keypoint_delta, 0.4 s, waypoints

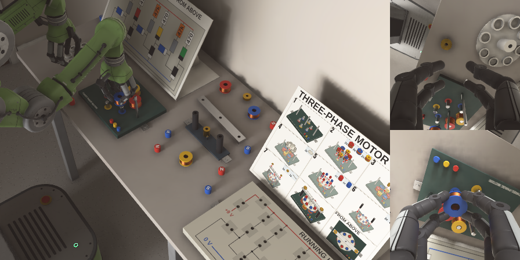R -232 1139 1130, -1 100 0, -89 0 46, 16, tips 19 -15 145, 18 17 145, -18 17 146, -18 -16 146. L -421 1115 1288, 0 100 0, 43 0 90, 32, tips 19 24 146, 18 -24 146, -18 -25 146, -18 25 147. Base. Camera 2005, 0 75 66, 100 0 0

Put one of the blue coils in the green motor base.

R499507499488499508515499495t499512495i500481492m500479491r500521491 L499500500503500504499500496t500499500i500500500m500500500r500500500 B500500500
